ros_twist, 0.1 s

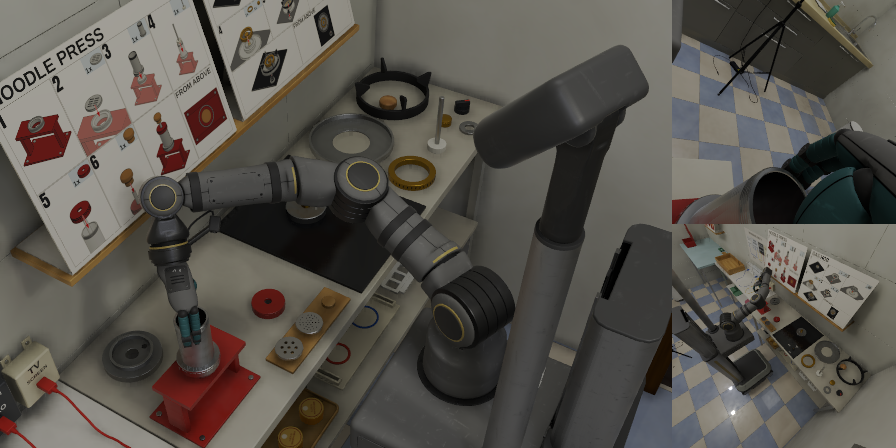R 448 218 206, 1 1 -100, -69 72 0, 52, tips 13 1 104, 18 66 106, 4 65 105. Base. Camera -151 801 1186, 36 -63 -69, -87 -49 0

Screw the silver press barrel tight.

twist: {linear: {x: 0.000, y: 0.000, z: 0.000}, angular: {x: 0.00, y: 0.00, z: -1.84}}
gripper: {position: 0.036}
thumb: {thumb_x: 0.003, thumb_y: 0.024, thumb_z: 0.003}
index: {index_x: 0.000, index_y: 0.000, index_z: 0.000}
middle: {middle_x: 0.000, middle_y: 0.010, middle_z: 0.000}
cmd_vel: {linear: {x: 0.000, y: 0.000}, angular: {z: 0.00}}
